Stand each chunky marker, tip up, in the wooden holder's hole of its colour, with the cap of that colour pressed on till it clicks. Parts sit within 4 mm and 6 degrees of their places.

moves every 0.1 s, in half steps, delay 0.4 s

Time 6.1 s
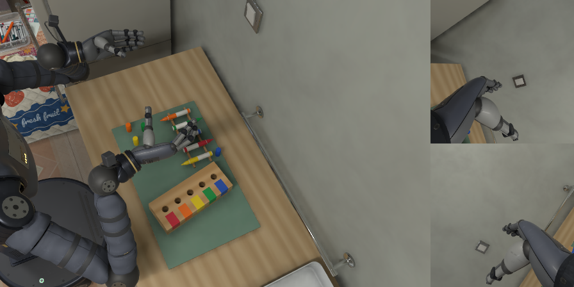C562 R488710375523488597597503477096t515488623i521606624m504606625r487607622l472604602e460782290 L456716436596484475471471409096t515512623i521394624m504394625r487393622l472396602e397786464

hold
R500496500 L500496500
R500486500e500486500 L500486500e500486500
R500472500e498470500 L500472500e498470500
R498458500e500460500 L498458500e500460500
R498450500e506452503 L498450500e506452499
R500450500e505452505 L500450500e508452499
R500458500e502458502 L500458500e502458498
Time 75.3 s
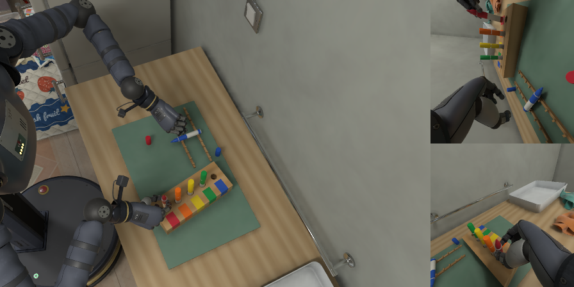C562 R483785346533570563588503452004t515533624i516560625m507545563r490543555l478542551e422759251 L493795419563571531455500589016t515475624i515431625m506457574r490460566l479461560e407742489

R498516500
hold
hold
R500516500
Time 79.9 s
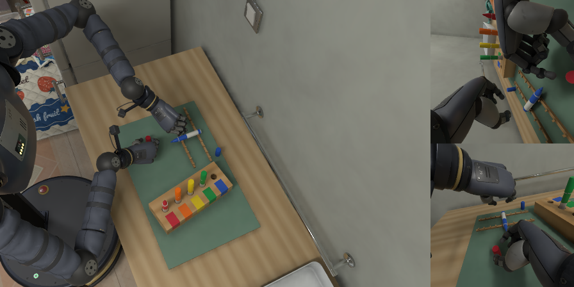C562 R464811411496571570600500506016t515525624i516569625m506543574r490540566l479539560e431780295 L493795419563571531455500589016t515475624i515431625m506457574r490460566l479461560e407742489

hold
hold
R500500498502500500500t500505500i500495500
hold
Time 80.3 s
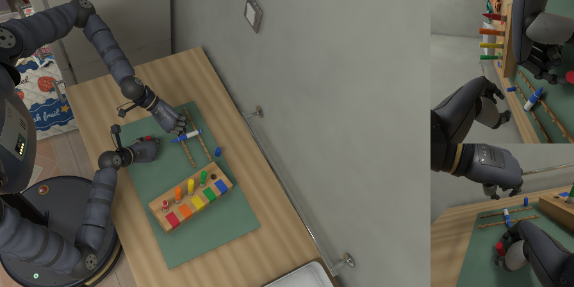C562 R463816414496571571600500506016t515525624i516569625m506543574r490540566l479539560e430781298 L493795419563571531455500589016t515475624i515431625m506457574r490460566l479461560e407742489

hold
Rt500504500i500495500
Ri500495500
Rt500504500i500495500
Rt500502499i500497499
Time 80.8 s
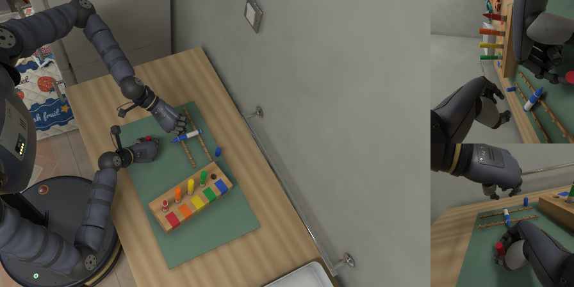C562 R463816414496570571600500506013t515527624i516566626m506543574r490540566l479539560e430781298 L493795419563571531455500589016t515475624i515431625m506457574r490460566l479461560e407742489

Rt500508497i501492497m500500498r500500498l500500498
Rt501513496i502487495m500500497r500500497l501500497
R502494498t501514496m500500497
R504468485500502500500t501514496i502487496m500500497r500500497l501501497
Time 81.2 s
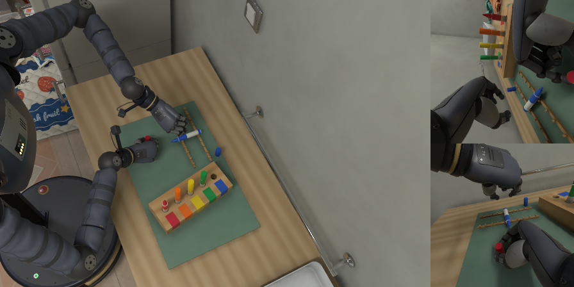C562 R463816414496570571600500506007t515530625i516562626m506543574r490540566l479539560e430781298 L493795419563571531455500589016t515475624i515431625m506457574r490460566l479461560e407742489

R509440468498506500500m500500497r500500497 L500504500
R517432443498510500500m500500497l500500498e519476453 L498532498
R524438419500514500500m500500497r500500497l500500498e514472433 L495560497
R526444409500514500500 L500558498
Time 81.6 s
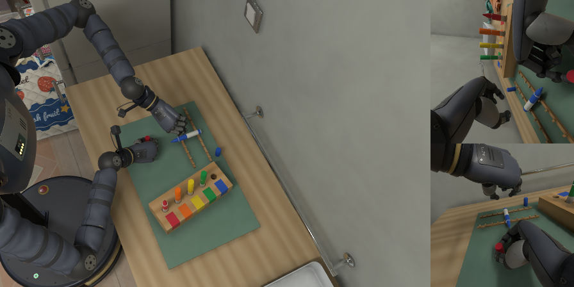C562 R463815413496570571600500506006t515531624i516560625m506544571r490540563l479539557e430781297 L493795419563571531455500589016t515475624i515431625m506457574r490460566l479461560e407742489

R528448405500514500500m500500497r500501497l500501498 L502540502
R528450405500516500500e494466424 L502520502
R526452407500516500500m500500497l500501498e495460426
R528450407500516500500r499501499e491456427 L500500500
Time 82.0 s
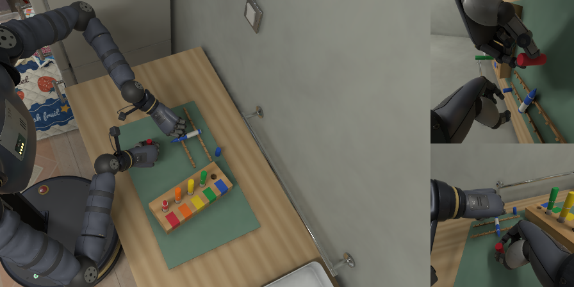C562 R467802401501571571600500498005t515531624i516560625m506544568r490540560l479539554e433777287 L493802419563571531455500589016t515475624i515431625m506457574r490460566l479461560e406746487

R528450405500516500500e487454427
R528450405500516500500m500501499r500501499l500501499e485450429
R528452409500516500500e481444432
R525458415500514500500e478444439
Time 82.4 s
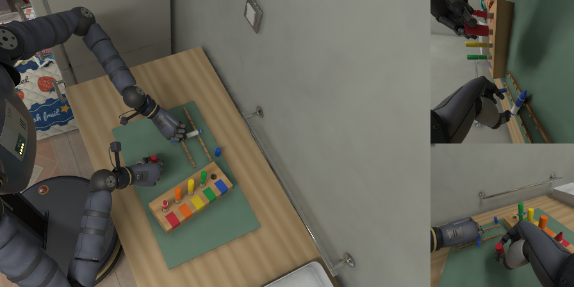C562 R474791380510571570599500487006t515531624i516560625m506544565r490541557l479540552e432769271 L494808419563571531455500589016t515475624i515431625m506457574r490460566l479461560e406749486

R521470428500512500500t502514496r499501499e478452449
R514488449500510500500
R510502470
R504506487
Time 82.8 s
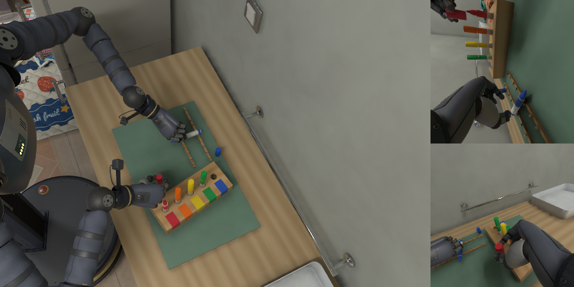C562 R480780359518571568597500474006t515531624i516560625m507545563r490542556l478542551e428758255 L493808419563571531455500589016t515475624i515431625m506457574r490460566l479461560e406749486

hold
hold
R502514500498502502500 L507518503
R504526497 L513536508
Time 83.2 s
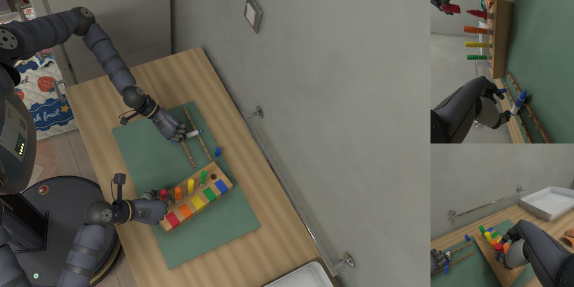C562 R483776348523571567595500468006t515532624i516560625m507545563r490543556l478542551e424750246 L493808419563571531455500589016t515475624i515431625m506457574r490460566l479461560e406749486

R502536498 L516542510
R500540500 L515536506
R498536500 L511528504
R500528498 L507522505
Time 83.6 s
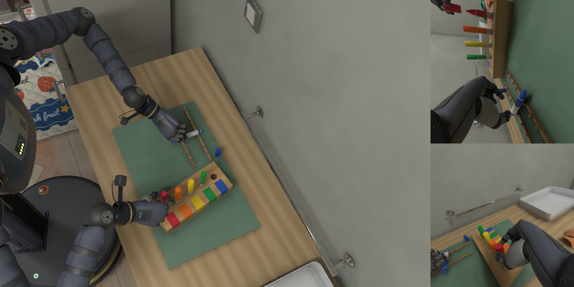C562 R484778346523571567595500467006t515532624i516560625m507545563r489543556l478542551e423750246 L494809420563571531455500589016t515475624i515431625m506457574r490460566l479461560e406750485

R500516500
L502502500
hold
hold
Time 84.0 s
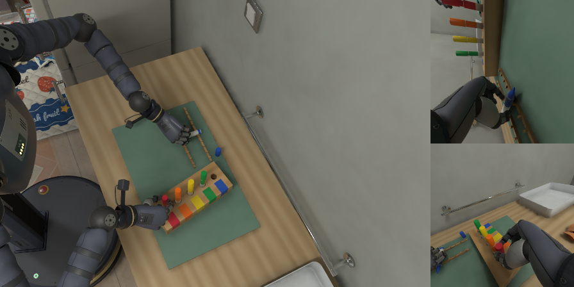C562 R484786346523571566594501467006t515532624i516560625m507545563r489543556l478542551e421754247 L497818421563571531455500589016t515475624i515431625m506457574r490460566l479461560e406753483

Rt501510497i502490497 L500500502502500498500t500497500i500504500
R500500500502500500500t500503499i500497499
Rt500499500i500501500 Lt500497500i500505500
Rt500498500i499502500 Lt500497500i500505500
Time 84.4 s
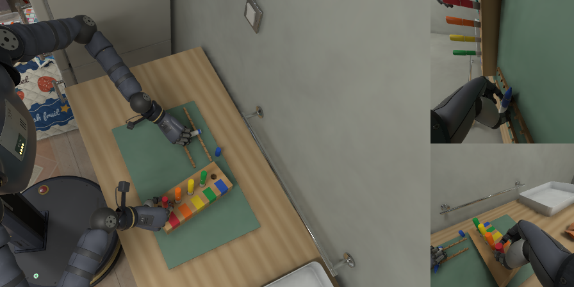C562 R484788346523571566594501467006t515532624i516560625m507545563r489543556l478542551e421754247 L498819421563571531455500589016t515475624i515431625m506457574r490460566l479461560e407754482

Rt500497500i500503500 Li500505500
R501496496498498502500t500496500i500504500 Lt500497500i501505500
R510478476493496505500t500495500i500506500m500498503r500500503l500498504 Lt500497500i501505500
R525458456483494511500t500497500m500498505r500499504l500499503 Lt500500501i500503500
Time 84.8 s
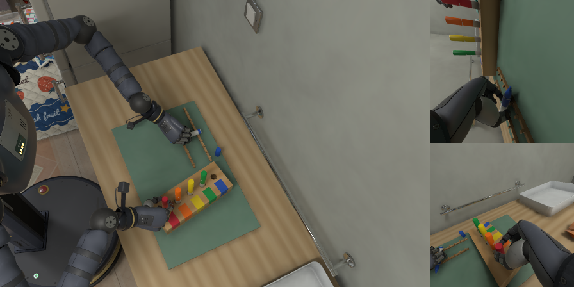C562 R484788346523571567594501467008t515530624i515562626m507545563r489543556l478542551e420754247 L498819422564570532455500589011t515472624i515435625m506457574r490460566l479461560e406755482

R556464445471488523500m500499507r501498507l501498506 Lt500497499i500505498l500500499
R586480442464482530500m500500506r500499504l501500503 L500494498498498500500t501491497i501510496m500500497r500500497l501500498
R594490441471474525500m500500505r500501504l500500503 L507468493490492504500t501486496i502513495l501500497e509484505
R587498438486468516500m500501503r500500502l500500502 L512442484481486507500m500500497r500500497e515476506
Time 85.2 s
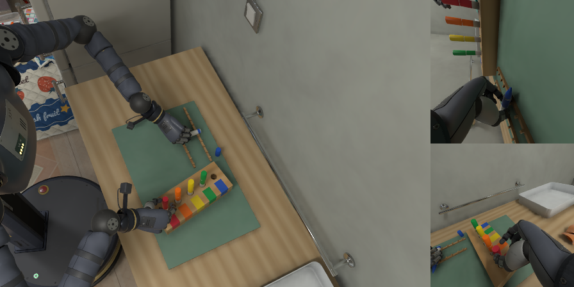C562 R486785343519574564595502469015t515525624i515567626m507544565r489542557l478541552e421751245 L498819422564570532455500590007t515470624i516439626m506457574r490460566l479461560e406755482

R569500435509464503500m500500502r500500502 L516440473471478509500t501486496m500500497r500500497l501500497e516488498
R549502436525464492500m500501502 L519452467465472508500i502512496m500500497r500500497e514508488
R535504440532468485500r500500502l501500501 L523460464459468508500m500500497r500500497l501500498
R527504449534472485500 L527464463455466511500m500500497r500500497l500500498
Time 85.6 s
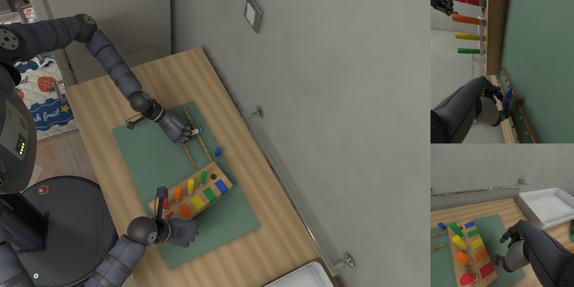C562 R503781329496588548597514483016t515525624i515569626m507543572r490542563l478540557e430739245 L499814421561573531452504587005t515469624i516441625m506456572r490460563l479461557e407753483

R521502464528478485500r500499501 L529466463455464511500
R513502478521484489500l500499501 L526468461455464511500m500500497r500499497l500499498
R504502489511490492500 L525470464453464511500
R499500496 L525472464453464511500t502487496m500500497
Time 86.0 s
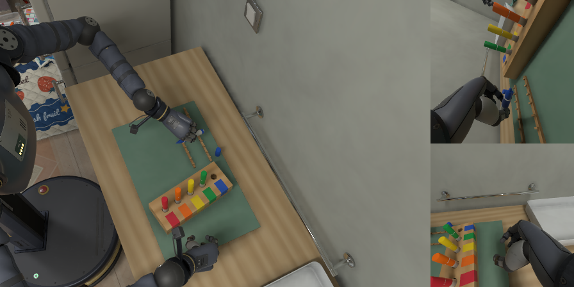C562 R513781317487580558599511507016t515525624i515569626m507544574r490541565l478540558e428736242 L502805414552583522436520574005t515469624i516441625m506456569r490460560l480461555e410754480

R498498500502500500500 L525476464455464511500r499499499l500499499
L525480464455464511500
L525480464455464511500m500499499r499499499e511530452
L525484464455464511500
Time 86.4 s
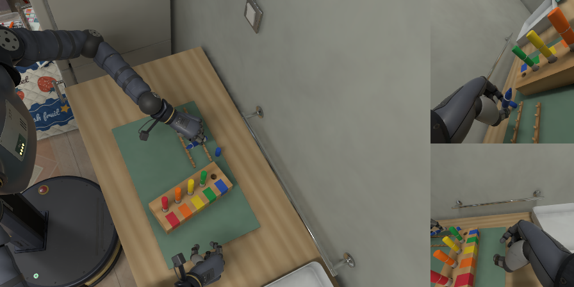C562 R516781312485571569598500521017t515525624i515569626m507544574r490540566l478539559e426741243 L508798405540592503417534543005t515469624i516441625m506456565r491459557l479460552e413760473

L523486464453464511500r500498499l500499499
L521490464453464511500
L523490464455464509500
L523492464455464511500
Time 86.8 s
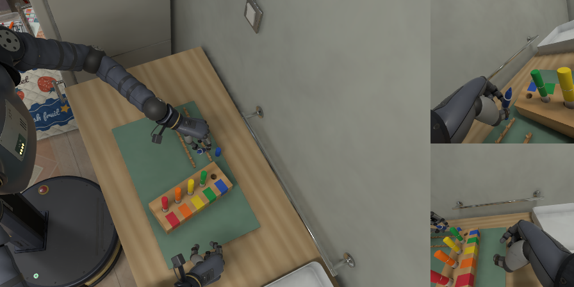C562 R516781312486570570598500521017t515525624i515569626m507544574r490540566l478539560e425741243 L514793395533592478406534501005t515468624i516441625m506455563r490458556l479459551e416768462

L521496464457468511500
R500500500 L517500469461472508500e504512451
L513508478471478507500e506502475
L508514487483486505500e504500489
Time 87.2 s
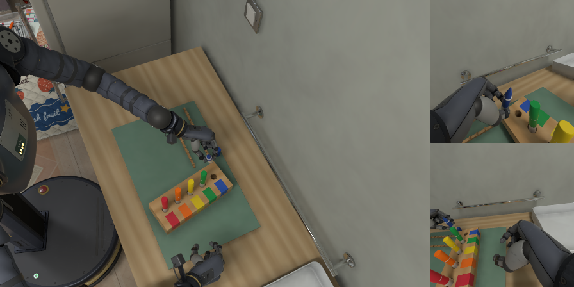C562 R516781312486570569598500521017t515525624i515569626m507544574r490540566l478539560e425741243 L519790386535582455408520465006t515468624i516441625m507455563r490457556l478458551e417775449

L503512493492492501500e501500496
L500506498
hold
hold
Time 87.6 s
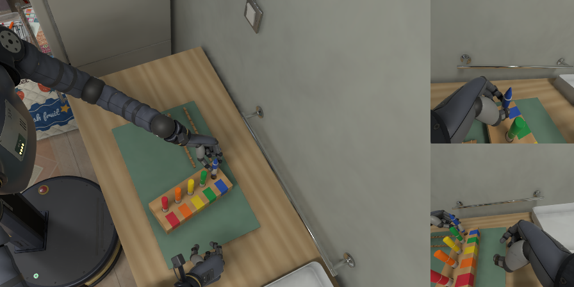C562 R516781312486570569598500521017t515525624i515569626m507544574r490540566l478539560e426741243 L523791379539571442416502445006t515468624i516441625m507455563r490457556l478458551e418778438

L500500500
L502510502500500502500
L502520502503500504500
L502522502
L500520500
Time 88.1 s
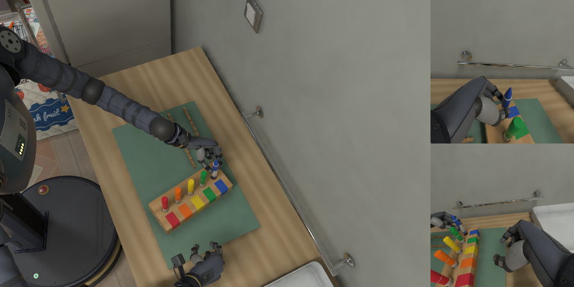C562 R516781312486570569598500521017t515525624i515569626m507544574r490540566l478539560e426741243 L523792379541570442418500443006t515468624i516441625m507455563r490457556l478458551e418778437

L498512500
hold
hold
L500500500
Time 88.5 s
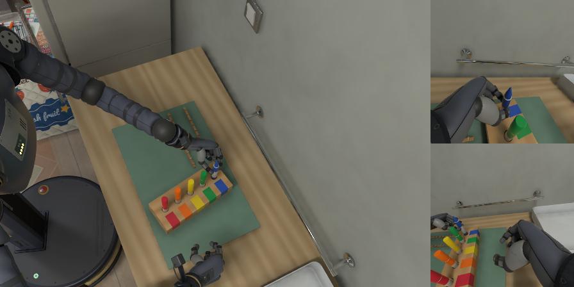C562 R516781312486570569598500521017t515525624i515569626m507544574r490540566l478539560e426741243 L523796379539572442418500443006t515468624i516441625m507455563r490457556l478458551e418778437

L500502500
L500516500
L500530500
L500534500
L500528500
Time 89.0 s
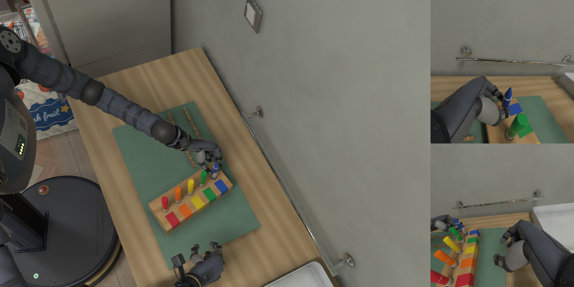C562 R516781312486570569598500521017t515525624i515569626m507544574r490540566l478539560e426741243 L523797379539572442418500443006t515468624i516441625m507455563r490457556l478458551e417779437

L500516500
hold
hold
L498500502500500502500t501490497i501509497
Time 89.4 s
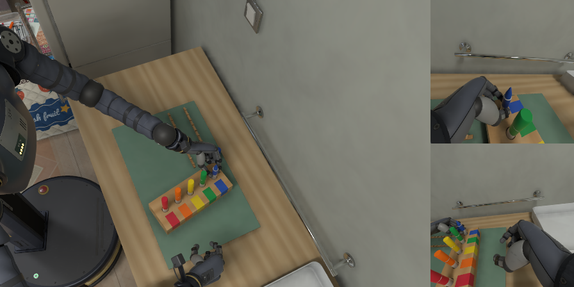C562 R516781312486570569598500521017t515525624i515569626m507544574r490540566l478539560e426741243 L523803379539572442418500443006t515468624i516441625m507455563r490457556l478458551e416780436

Lt500497499i500503499
L500500500t500501500i500499500
L502500500502500500500t500502500i500498500
Lt500503500i500497500
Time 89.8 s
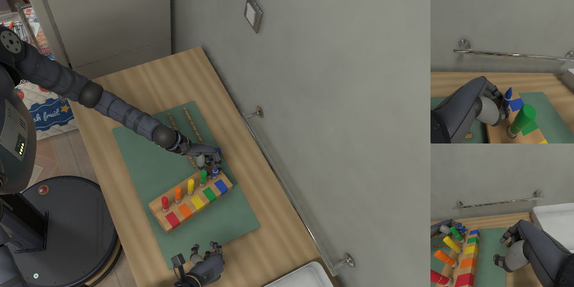C562 R516781312486570569598500521017t515525624i515569626m507544574r490540566l478539560e426741243 L523805379539572442418500443006t515468624i516441625m507455563r490457556l478458551e415780435

L499496504t500504500i500496500
L489480530498498500500t500505500i499493500m500502503r500502504l500501504
L482468564498494498500t500503500m500501504r500501503l500501503e480500552
L486478591498488498500m500501508r500502507l501502506e473500559
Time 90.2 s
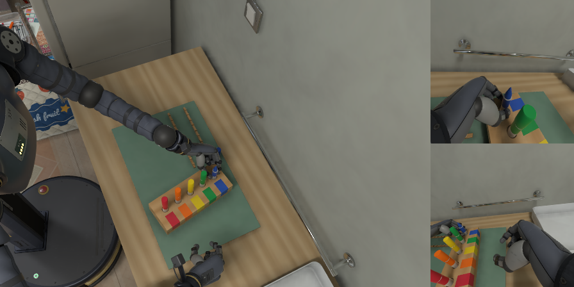C562 R516781312486570569598500521017t515525624i515569626m507544574r490540566l478539560e426741243 L523805379539572443418499443008t515470624i516439625m507455563r490457556l478458551e416780435

L492498606498482498500r500501504l500501503e468502554
L498514604500482498500m500500503r500500504
L504520588500484498500m500500502r500500502l500500502
L505524558500490500500m500500502r500500502
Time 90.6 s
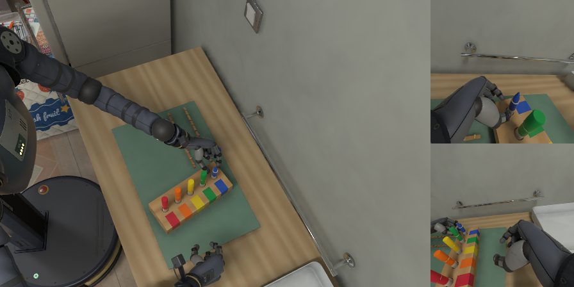C562 R516781311486570570598500521017t515525624i515569626m507544574r490540566l478539560e426741243 L521801386541572443419500441016t515475624i515433625m507456565r490458559l478459553e413780441

L507522529500494500500r500500502
L505514509m500500502r500500502l501500502
Lm500500502r500501501
Lr500501501
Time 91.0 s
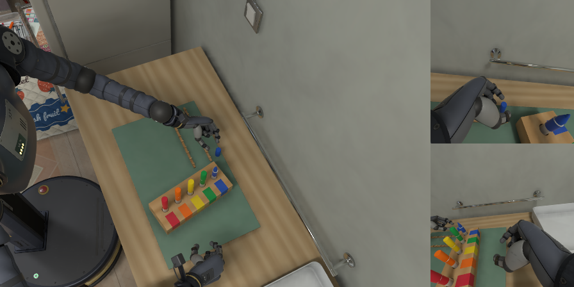C562 R516781312486570569598500521017t515525624i515569626m507544574r490540566l478539560e426741243 L521803408548571448427500432017t515475624i515431625m507457571r490459563l478460557e407780450

hold
L500502500
L507516493
L514532484
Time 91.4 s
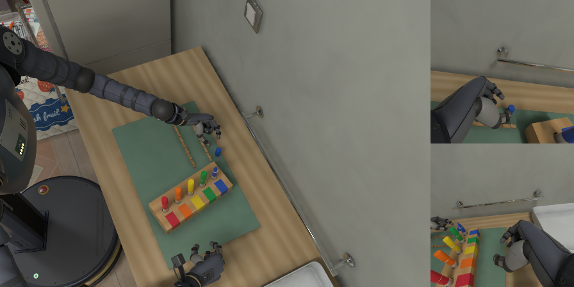C562 R516781312486570569598500521017t515525624i515569626m507544574r490540566l478539560e426741243 L522806412550571450429500430016t515475624i515431625m507457573r490459566l479461559e406781450

L517536481
L516532483
L512526488
L509518493
L505508495
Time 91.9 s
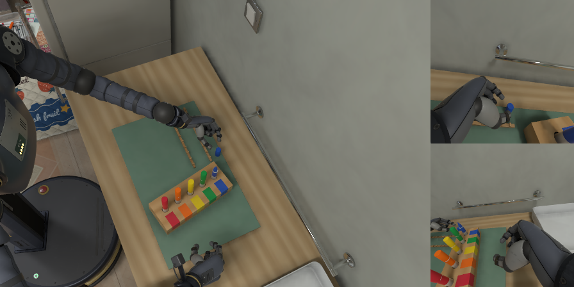C562 R516781312486570569598500521017t515525624i515569626m507544574r490540566l478539560e426741243 L523808411550571450429500430016t515475624i515431625m507457574r490460566l479461560e407781448

L502502498
hold
hold
hold
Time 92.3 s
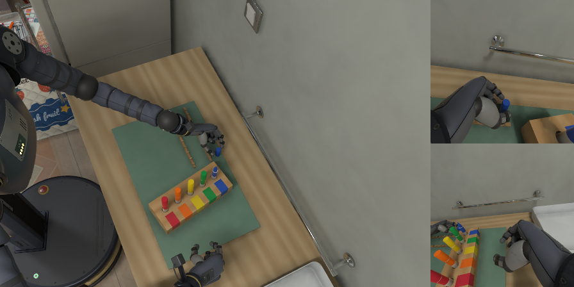C562 R516781312486570569598500521017t515525624i515569626m507544574r490540566l478539560e426741243 L527816407550571449429500430016t515475624i515431625m507457574r490460566l479461560e409782443

Lt500497500i500504500
L500500500502500502500i500505500
Lt500497500
L500498500t500497500i501505500
Li501505500
Lt500497500i501505500
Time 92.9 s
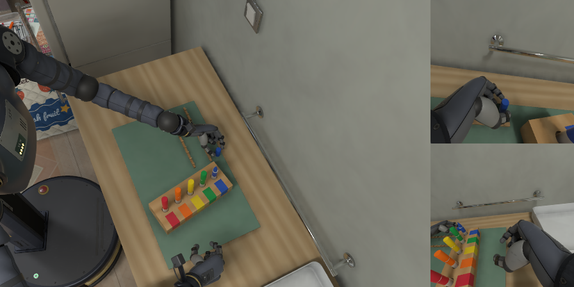C562 R516781312486570569598500521017t515525624i515569626m507544574r490540566l478539560e426741243 L527816407550571450429500430016t515475624i515432625m507457574r490460566l479461560e410782443

Lt500497500i500505500
Lt500498500i500503499
Lt500493498i501508497m500500498r500500498l500500498
L500494500t501488496i502512495m500500497r500500497e503496508
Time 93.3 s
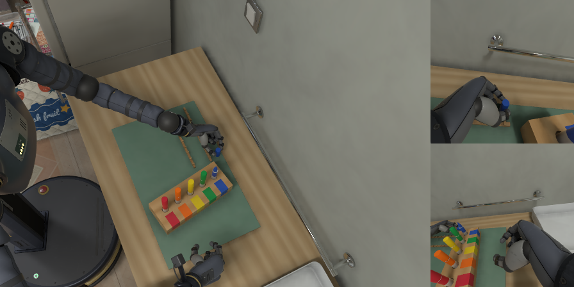C562 R516781312486570569598500521017t515525624i515569626m507544574r490540566l478539560e426741243 L527816407549571450429500430010t515471624i515437625m507457574r490460566l479461560e410782443

L498462490500502500500t501486496i502512496m500500497l501500497e506492511
L496428476498504498500t501486496i502513496m500500497r500500497e510490511
L493410455498508498500m500500497r500500497l501499498e517488505
L490404439500512500500m500500497l500500498e526484496
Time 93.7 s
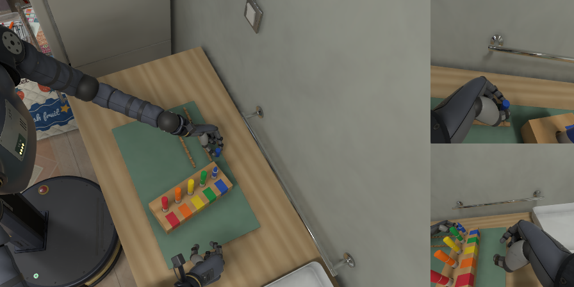C562 R516781312486570569598500521017t515525624i515569626m507544574r490540566l478539560e426741243 L527816407549571450429500430007t515471624i516440625m507457574r490460566l479461559e410782443

L491402429500514500500m500500497r500500497l500500498e532482487
L491408427500514500500e538480482
L491418431500514500500m500500497r500499497l500499498e543472491
L492430438498512500500e544464499
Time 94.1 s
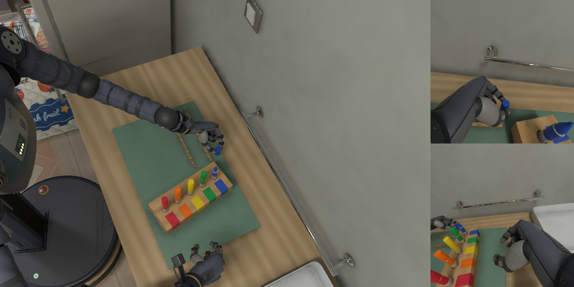C562 R516781312486570569598500521017t515525624i515569626m507544574r490540566l478539560e426741243 L526803402548571448427500432006t515470624i516441625m507457570r490460562l479460556e412780445

L493458457498508502500m500500497r500499498l500499498e530476497
L496484472500506500500
L498496486m500499498r499499498l500499498
hold
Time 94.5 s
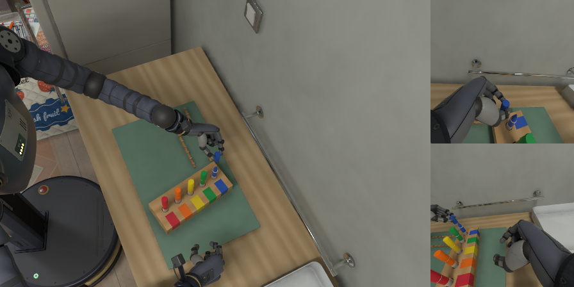C562 R516781312486570570598500521017t515525624i515569626m507544574r490540566l478539560e426741243 L524782386543571444420500440006t515470624i516441625m507456567r490460559l479460554e420775442

L500500502
Lr500498499
hold
hold
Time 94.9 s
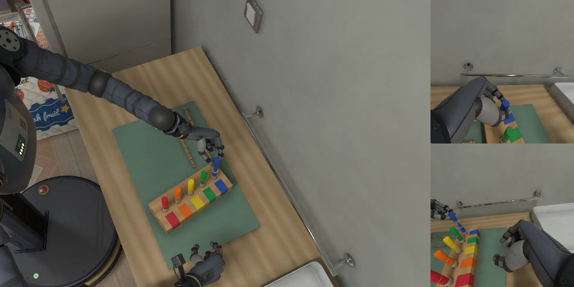C562 R516781312486570570598500521017t515525624i515569626m507544574r490540566l478539560e426741243 L523777379540571442418500443006t515470624i516441625m507456564r490459557l478459552e424772441

L504512501503500504500
L507524503503500506500
L504534501503500504500
L500540500
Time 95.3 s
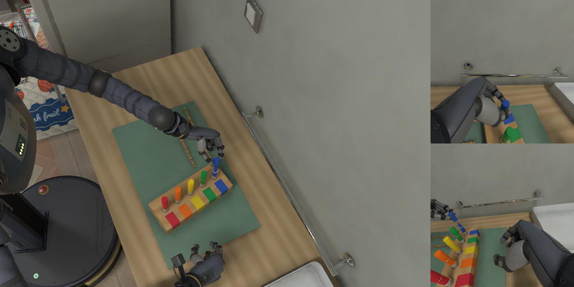C562 R516781312486570569598500521017t515525624i515569626m507544574r490540566l478539560e426741243 L523777379540571442418500443007t515470624i516441625m507455563r490457555l478458551e424772441

L498536500
L498528500
L500514500
L500504500
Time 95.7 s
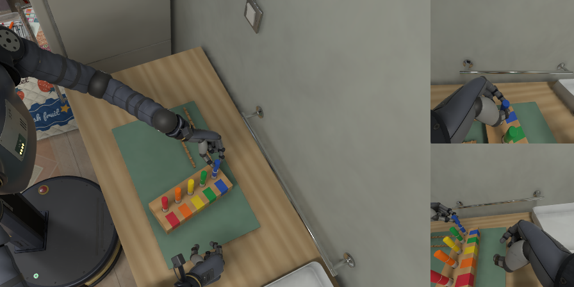C562 R516781312486570569598500521017t515525624i515569626m507544574r490540566l478539560e426741243 L524783379538573443418499443007t515470624i516441625m507455563r490457555l478458551e424772440

hold
hold
R474496528491504497500 Lt501490497i501510497
R450490554485506492500 L500500500502500502500t500496499i500503499
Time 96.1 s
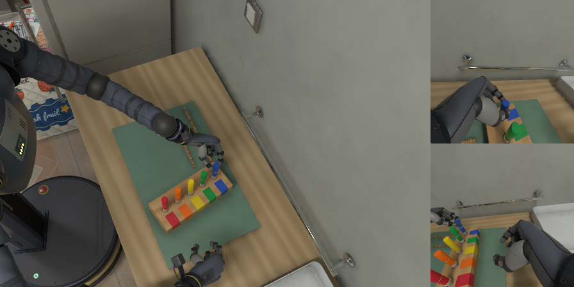C562 R516781312486570569598500521017t515525624i515569626m507544574r490540566l478539560e426741243 L523788379538573443418499443007t515470624i516441625m507455563r490457555l478458551e422774440

R437484566484508490500e484462478 Lt500501500i500499500
R436484569486508490500e492468485 Lt500502500i500498500
R436486571486508490500 Lt500504500i500497500
R436488573484508490500 Lt500504500i500496500
